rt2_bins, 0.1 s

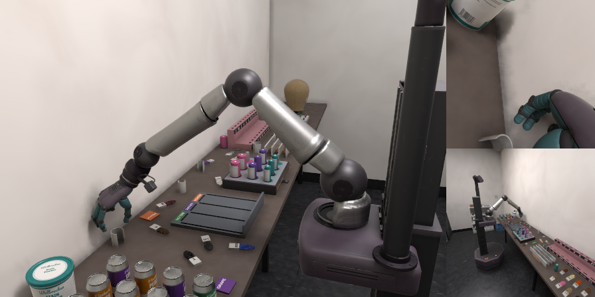R 708 108 78, 17 -16 -97, 63 78 -1, 53, tips 15 13 124, 24 81 126, 6 81 126, -10 40 66, -21 39 59. Base. Camera 55 900 642, 33 -89 -33, -94 -34 -3

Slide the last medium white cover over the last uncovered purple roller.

0 128 128 128 128 128 128 115 128 128 128 128 128 128 128 128 128 128 128 128 128 128 128 128 128 128
